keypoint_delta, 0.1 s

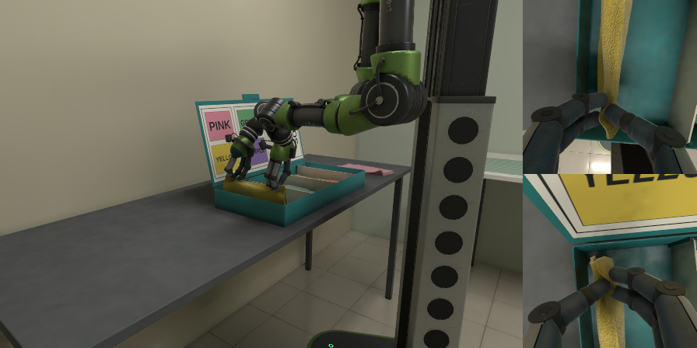R -91 290 1165, -26 94 23, 63 -2 78, 0, tips 0 -8 141, 12 7 144, -12 7 144. L 49 291 1052, -13 99 8, 62 2 78, 0, tips 0 3 141, 12 -11 145, -12 -15 144. Base. Camera 399, 0 23 97, 100 0 0

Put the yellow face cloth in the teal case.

R509516511501500501501500501t500521488i500483491m500482491 L510516511500500501500500501t500481488i500521490m500514494 B500500500
